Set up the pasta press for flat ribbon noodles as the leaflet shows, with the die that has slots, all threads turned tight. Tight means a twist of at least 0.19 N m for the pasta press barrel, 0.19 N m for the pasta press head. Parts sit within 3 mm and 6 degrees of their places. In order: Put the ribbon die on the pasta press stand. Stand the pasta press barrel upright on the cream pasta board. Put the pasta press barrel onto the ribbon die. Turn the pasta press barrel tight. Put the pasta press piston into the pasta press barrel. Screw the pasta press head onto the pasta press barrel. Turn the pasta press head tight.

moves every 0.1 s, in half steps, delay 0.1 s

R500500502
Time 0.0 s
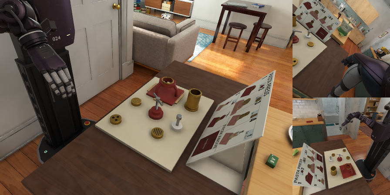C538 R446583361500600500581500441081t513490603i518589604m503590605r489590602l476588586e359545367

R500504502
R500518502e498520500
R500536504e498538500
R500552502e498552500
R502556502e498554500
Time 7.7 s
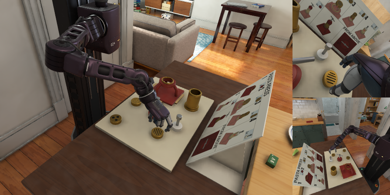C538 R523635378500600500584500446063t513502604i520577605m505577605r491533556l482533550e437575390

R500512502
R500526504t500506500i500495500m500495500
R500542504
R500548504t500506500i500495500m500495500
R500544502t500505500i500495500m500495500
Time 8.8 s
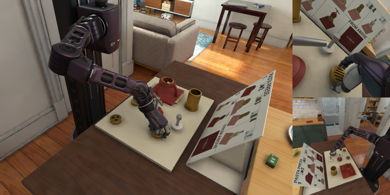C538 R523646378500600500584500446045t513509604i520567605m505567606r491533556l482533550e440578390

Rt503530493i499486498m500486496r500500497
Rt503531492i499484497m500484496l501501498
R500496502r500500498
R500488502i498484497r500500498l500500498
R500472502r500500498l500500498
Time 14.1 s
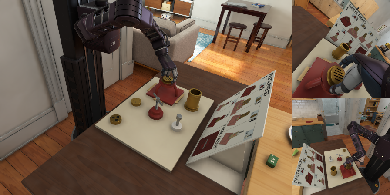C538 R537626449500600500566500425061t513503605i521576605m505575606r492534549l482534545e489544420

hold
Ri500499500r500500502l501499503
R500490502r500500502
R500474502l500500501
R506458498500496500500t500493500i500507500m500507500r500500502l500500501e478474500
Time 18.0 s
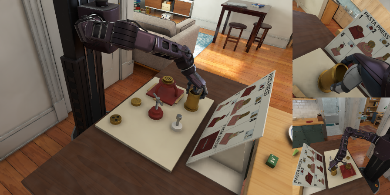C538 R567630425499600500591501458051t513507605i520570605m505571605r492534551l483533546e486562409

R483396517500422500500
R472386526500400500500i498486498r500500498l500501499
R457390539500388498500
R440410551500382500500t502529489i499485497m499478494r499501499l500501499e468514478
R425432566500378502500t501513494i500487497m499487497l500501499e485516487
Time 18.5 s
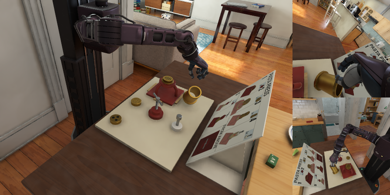C538 R562607429500600499597500523009t515535600i518556603m505556602r492534549l482534544e476558403

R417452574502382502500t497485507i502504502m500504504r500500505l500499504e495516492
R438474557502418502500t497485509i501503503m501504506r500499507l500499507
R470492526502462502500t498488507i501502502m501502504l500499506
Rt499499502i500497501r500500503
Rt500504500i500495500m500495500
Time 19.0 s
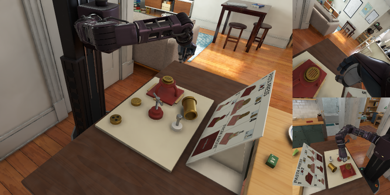C538 R547596441501600500555500584011t513529604i520553605m505551605r492533554l482533549e474561401

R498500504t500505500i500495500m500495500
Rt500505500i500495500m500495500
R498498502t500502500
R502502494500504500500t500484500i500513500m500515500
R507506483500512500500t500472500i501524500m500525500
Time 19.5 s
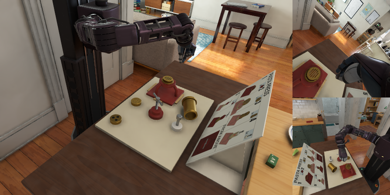C538 R547597441500600500555500584000t513535604i520546606m506544605r492534555l482533550e474561401

R515516461500528500500t500464500i501534500m500535500
R523526436500544500500i500524500
R530534412500560500500i499513499
R535540399498568500500t500496499
R536548395498574500500e485506493
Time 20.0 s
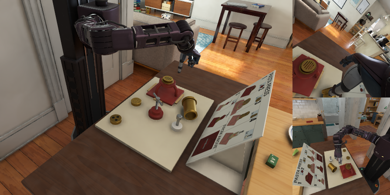C538 R552601429500600501575500566072t513497605i521581606m506581606r492534555l482533550e471563399

R535556401498576500500e492504497
R528566420498576498500e502500500
R520578444498574498500
R510574471498560498500
R505556490500540498500
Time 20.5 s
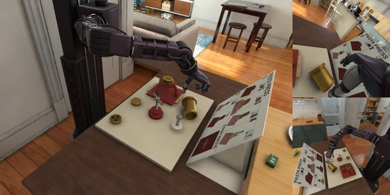C538 R559616407499600500600501510074t512496604i520582605m506582605r492534555l482533550e471564399

R500532500500522498500
hold
R498502504498502500500
hold
hold
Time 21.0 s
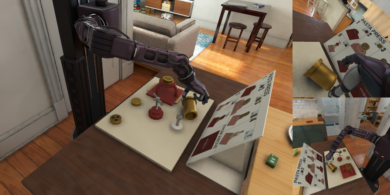C538 R560624405500600500600500490074t512496604i520582605m506582605r492534555l482533550e472565399

R500514502
R502530502500498500500
R502550502
R502558500
R500556500
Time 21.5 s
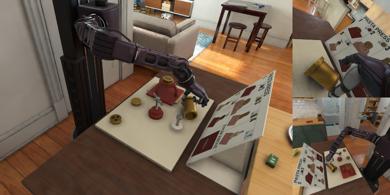C538 R560629405500600500600500491074t512496604i520582605m506582605r492534555l482533550e473568399

R500548502e510516503
R498538504
R498530504
R498518502
hold
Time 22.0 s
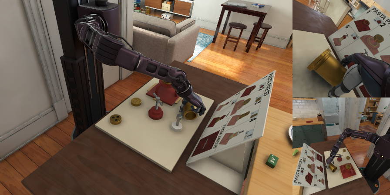C538 R561641405500600500600500491074t512496604i520582605m506582605r492534555l482533550e475572399

hold
Rt500506500i500495500m500495500
hold
Rt500505500i500496500m500495500
Rt500505500i500496500m500495500
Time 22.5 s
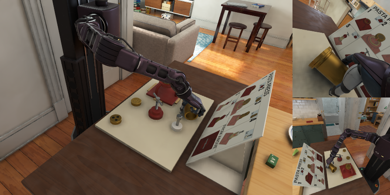C538 R561642405500600500600500491065t513501604i520578606m506579605r492534555l482533550e476573400

Rt500505500i500496500m500495500
Rt500505500i500496500m499500500
Rt500505500i500501500m500501500
Rt500505500i500502500
Rt500501500i500499500m500499500
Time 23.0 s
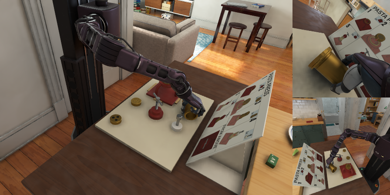C538 R561642405500600500600500491056t513508604i520576605m505576605r492534555l482533550e476573400

Rt500504500i500495500m500496500r500500499l500500499
Rt500508500i500494500m500493499r500500497l501500498
Rm500494499
Rt500509499i499494500m500494499l501500498
Rr500500498l500500498
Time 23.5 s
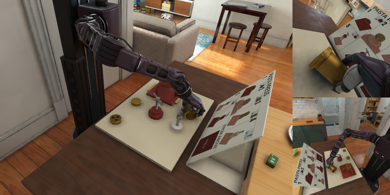C538 R561642405500600500600500491054t513509605i520575605m506575605r492534553l483533548e476573400

Rr500500498
Rr500500498l500500498
R498492502
R498480502t501509500i500495500r500500498l500501498
R500466504
R500454506
R499452510t499510499r500501499l500501498
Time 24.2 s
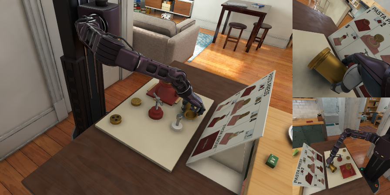C538 R561640405500600500600500491054t514508605i520574605m506574605r492533549l482534545e475572399

R499452518
R502458526
R503466536r500501499
R503478540
R503484546e511482509
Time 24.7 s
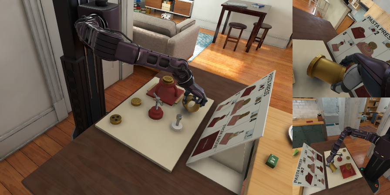C538 R561630409500600500600500491053t513509604i520573605m506575605r492534548l482535543e474567400

R501490546e515484511
R502496548i500498500r499501499e511488509
R501502544e513494509
R503508538
R502510532
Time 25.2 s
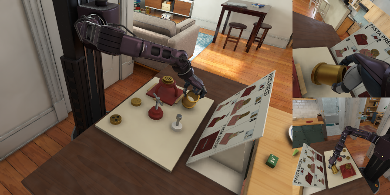C538 R562628420500600500600500491052t512509604i520573605m505575605r491536547l482535543e477564402

R502514530
R502514528
R502514524
R501512516
R501508508
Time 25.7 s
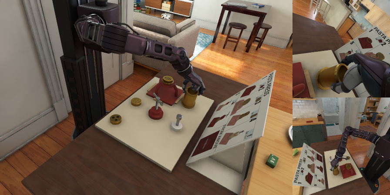C538 R562629427500600500600500492053t514509604i520573605m506575605r491536547l482535543e480564404

hold
hold
hold
R500504502t499504500i500499500m499497500
R502502504t501500500i500499500m500499500
R504502506t500498500i500502500m500502500
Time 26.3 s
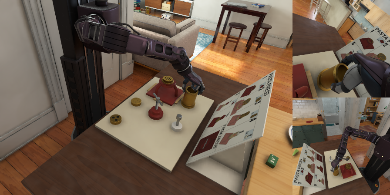C538 R563630429500600500600500491053t514508604i520573605m506575605r491536547l482535543e481564404

R504502504t499496500i500505500m500505500
R502502504t498491500i500508500m500507500r500500501l500500501
Rt498491500i500505500m500504500r500497503l500498504
Rt498494500r500498505l500499503
Rt499499500r500499503l501498503
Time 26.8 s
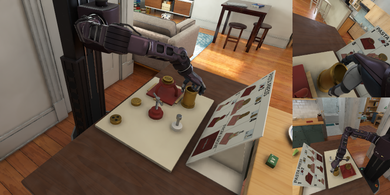C538 R564630429500600500600500491071t513498604i520581605m506581605r491534549l482534545e482564405

Rr500500502l501500504
Rt500502500r500500502
Rt500501500
R498500504t500503500i499497500m500497500r500500503
R498502506t500514501i499492501m499492500r500500501
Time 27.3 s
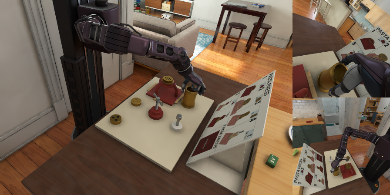C538 R564630429500600500600500491070t513499605i520580605m506581605r491534553l482533549e482564405

Rt500505500i500494500m500494500r500500502l500500501
Rt500503500i500496500m500495501
Rt500496499i500497499m500495500
Ri500495500m500495500
Ri500495500m500498500
Rt500506500i500497500m500498500
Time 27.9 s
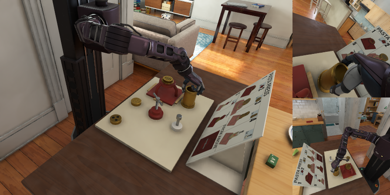C538 R564631430500600500600500491057t513502604i520572605m505572605r491534555l482533550e482564405

Rt501520500i499492500m500492499r500500498l500500498
Rt502531496i499486499m500486497
Rt502533494i499483498m500484496r500500497l501500498
Rt502533493i499481497m499482496l501500498
Rr500500498
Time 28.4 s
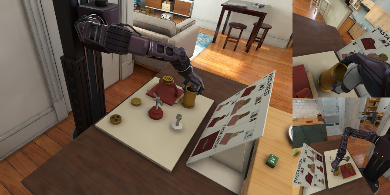C538 R563631430500600500600500491051t513507605i521570605m505570605r491534553l482533548e482564405

Ri498481497r500500498l500500498
Rr500500498l500500498
hold
Rt502533493r500500498l500501498
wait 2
R498498502r500501499l500501498
R498492502500496500500
R498484502500492500500
R498464502500484498500
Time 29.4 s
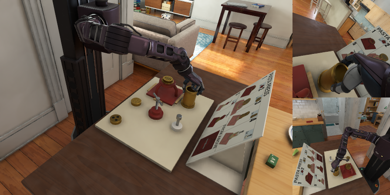C538 R563631430500600500600500492051t513507605i520570605m504570605r492534548l482535543e482564405

R496440504500474498500r500501499
R493414509500458500500
R487394513500442500500
R476384522500428500500
R464384529500420498500e479488492
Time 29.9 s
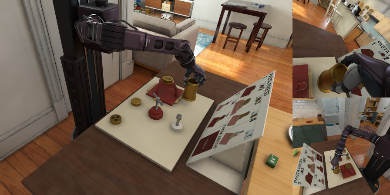C538 R562617430499600500598500519051t513507605i520570605m504570605r492535547l482535543e478561403

R447394542500418500500e481490493
R436406553500418500500e488490497
R426428560500418502500e494496498
R422448560500416502500e500500500
R430478555500420502500e508508501
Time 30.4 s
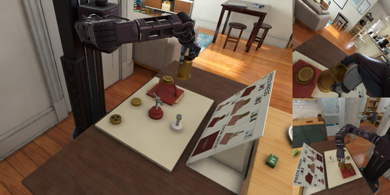C538 R550594440501600500565500576051t512507605i520570605m504570605r492535547l482535543e474559402

R439504547500424502500e512516501
R458528533500436502500e514518503
R474540522500448502500e519512507
R487542513500466502500e512510505
R493534509500480502500e510512503
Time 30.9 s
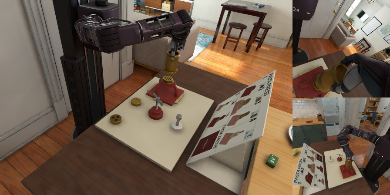C538 R538596449501600500513500599051t512507605i520570605m504570605r492535547l482535543e476561402

R496520504500490500500e508510501
R498508502e502506500
hold
hold
hold
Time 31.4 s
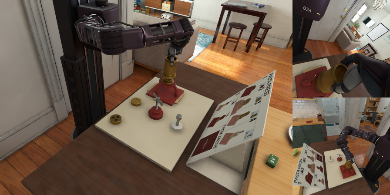C538 R537602449500600500503500600051t512507605i520570605m504570605r492535547l482535543e478564402

hold
hold
R496494504
hold
R496494504i497481497m501483496r500501499
